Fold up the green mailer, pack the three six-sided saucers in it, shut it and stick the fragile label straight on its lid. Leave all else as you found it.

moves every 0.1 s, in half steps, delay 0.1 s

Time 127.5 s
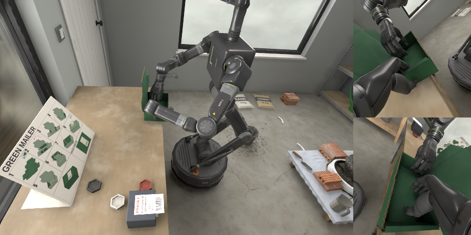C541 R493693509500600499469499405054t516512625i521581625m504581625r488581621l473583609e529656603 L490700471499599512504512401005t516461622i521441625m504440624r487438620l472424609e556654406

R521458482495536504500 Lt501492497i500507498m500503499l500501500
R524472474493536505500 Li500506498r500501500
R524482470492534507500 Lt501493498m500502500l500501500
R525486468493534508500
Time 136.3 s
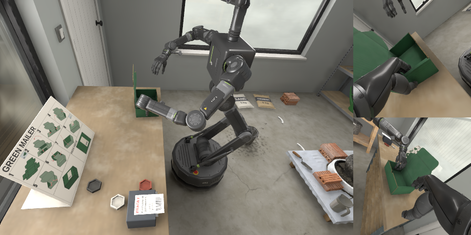C541 R489669562483594470455465418078t515500624i521594625m504594625r487593622l472594607e562617647 L475700481498599511512511401004t515465624i522446625m505446625r488446621l473446609e544654415

Lt499483494i498512494m500503499r500502499l500501499 B506537500
R501494487 B507547500
Lt500483494i499512495 B508555500
B509561500
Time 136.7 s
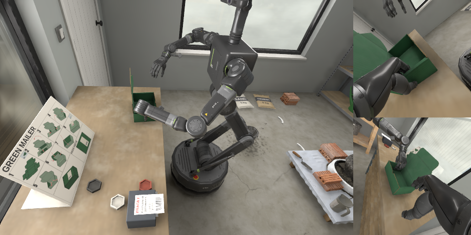C541 R489669545483594470455466418078t515500624i521594625m504594625r487593622l472594607e561617628 L474700463498599512513512402004t514465624i521445625m505446625r488446621l473446609e543654395

Lt501480493i499514494m500504498 B510563500
Lt501482493i499514494l500499500 B510563500
B510561500
Lt501483494i500513495 B509557499
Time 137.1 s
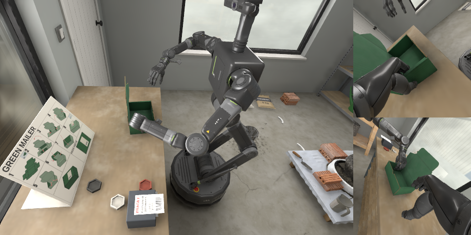C541 R487669518483594470455466418078t515500624i521594625m504594625r487593622l472594607e560617601 L473700436498599512513512402004t514465624i520445625m505446625r488446621l473446609e541654369

Lt502481493i500514494 B508549499
Lt502478491i499516493m500505497r501503499 B506539500
Lt503475490i499517492m500506497 B504528500
B502516500
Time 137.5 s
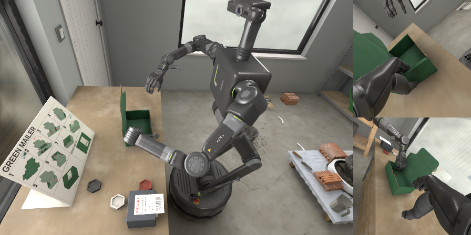C541 R486669497483594471455466418078t515500624i521594625m504594625r487593622l472594607e559617583 L471700416498599512512512402004t514464624i521445625m505446625r488446621l473445609e540654351

Li498518492
Li494518491
hold
hold
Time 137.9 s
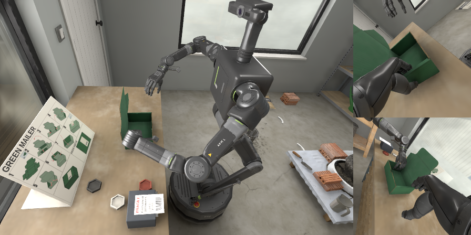C541 R486669496483594470454466418078t515500624i521594625m504594625r487593622l472594607e559617582 L471700414498599512512512401004t515465624i522446625m504446625r488446621l473444609e540654349

Lt503481493i501512495m500503498
Lt504483494i502510496m500503499r500502499
Li502511496
Lt503480493i500514494m500504498
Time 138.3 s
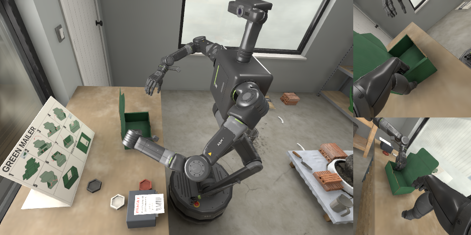C541 R486669496483594470455466418078t515500624i521594625m504594625r487593622l472594607e559617582 L471700414498599512512512401004t514465624i520445625m504445625r488446621l473445609e540654349

Lt503478491i500516493m500505497r500503498
Lt503479492
L501498498t503482493i497515493m500504498r500502499
L501498498500504500500
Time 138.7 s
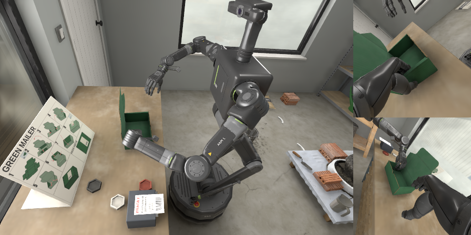C541 R486669496483594470455466418078t515500624i521594625m504594625r487593622l472594607e559617582 L471700414498599512513512401004t515465624i523446625m504446624r488447620l473445609e540654349

L500498496500510500500t502483494i497514494r500501499
L498498495502512501500i500512495m501503499
L496498495502512501500
L498498496500512500500
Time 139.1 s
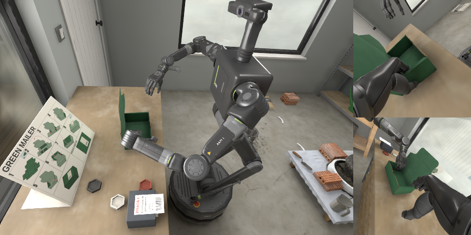C541 R486669496483594470455466418078t515500624i521594625m504594625r487593622l472594607e559617582 L471700413499599512507512401004t515465624i519445625m504446625r488447620l473445609e539653350

L499498497500512500500
Lr500499501
hold
L502498497
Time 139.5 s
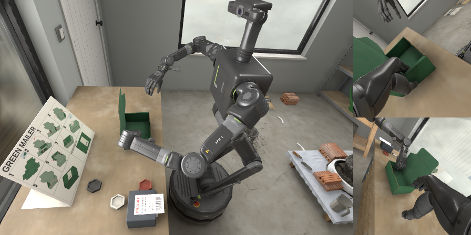C541 R486669496483594470455466418078t515500624i521594625m504594625r487593622l472594607e559617582 L471700413500599512500512401004t515465624i519445625m505446625r488447620l473445609e537652352

Lt502481493i501515494
Lt502482494i501514494
hold
Lt502480492i498517492m500504498r500501500
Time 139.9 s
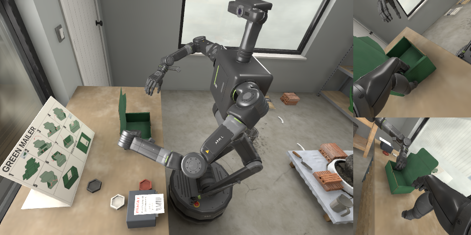C541 R486669496483594470455466418078t515500624i521594625m504594625r487593622l472594607e559617582 L471700413500599512500512401004t516465624i522445625m505446625r488446621l473445609e537652352

L505498496t502476490i498519491m500505497
hold
Lt502482494i500515494m500504499
Lt504484495i504512496m500503499
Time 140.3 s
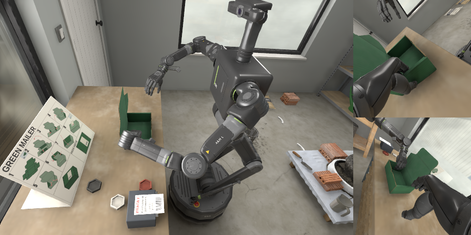C541 R486669496483594470455466418078t515500624i521594625m504594625r487593622l472594607e559617582 L471700413500599512500512401004t514464624i516445625m504446625r488446621l473445609e537652351

hold
Lt501490497i500508497m500502499
Lt499498499i498502499m500501500
Lt498501500i498500500m500499500r500499500l500499500
Lt499501500i499499500m500498500r500498500l500498500
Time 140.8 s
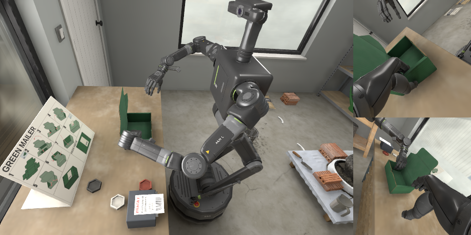C541 R486669496483594470455466418078t515500624i521594625m504594625r487593622l472594607e559617582 L471700413500599512500512401006t515466624i519444626m504445625r488446621l473445609e537652351

Lt499501500i499498500m500497500r500497500l500497500
Lt499502499i499497499r500496500l500497500
Lt500507499i499491499m500491500r500491500l500492500
Lt500513500i501487500m500487500r500487501l498486501
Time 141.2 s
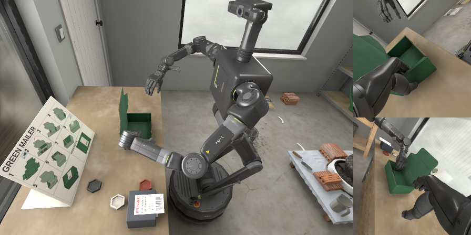C541 R486669496483594470455466418078t515500624i521594625m504594625r487593622l472594607e559617582 L471700413500599512500512401013t514469624i518440625m504441625r488441621l473440609e537652351

Lt501516501i502483501m500484500r500484501l499486501
Lt500517501i502483500m500485500r500483501l500484500
Lt500514500i502485500m500484500r500487500l500482500
Lr500488500
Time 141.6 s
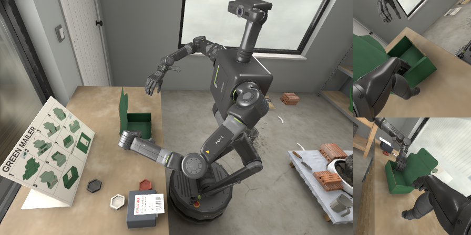C541 R486669496483594470455466418078t515500624i521594625m504594625r487593622l472594607e559617582 L471700413500599512500512401053t515488625i520419625m504421625r488421622l472419610e537652351

Ll500493499
hold
hold
hold
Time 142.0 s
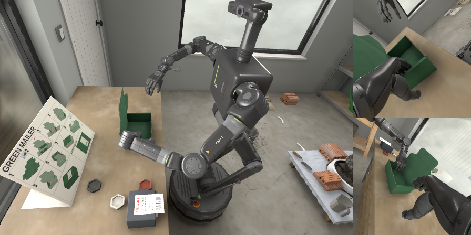C541 R486669496483594470455466418078t515500624i521594625m504594625r487593622l472594607e559617582 L471700413500599512500512401062t514492624i521415626m504415625r488414622l472412609e537652351

L501496498
L501490498
L501472498
L501438498
L505412496500498500500
